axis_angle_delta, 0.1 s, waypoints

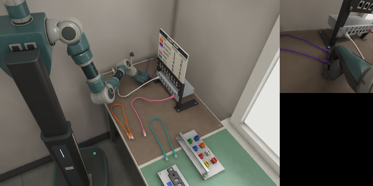R 293 -533 819, 39 -16 -91, -43 -90 -3, 7, tips 17 31 106, 18 63 108, 6 43 74, -10 40 66, -21 39 59. Base. Camera -835 -306 1908, 67 -12 -73, -18 -98 0

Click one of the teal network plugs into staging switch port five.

position: 0.0 0.0 0.0; rotation: 0.88 0.32 -0.34 0.1; gripper: 0.0; thumb: 0.0 0.5 0.0; index: 0.0 -0.5 0.0; middle: 0.0 0.0 0.0; ring: 0.0 0.0 0.0; little: 0.1 -0.1 -0.2
base: 0.0 0.0 0.0
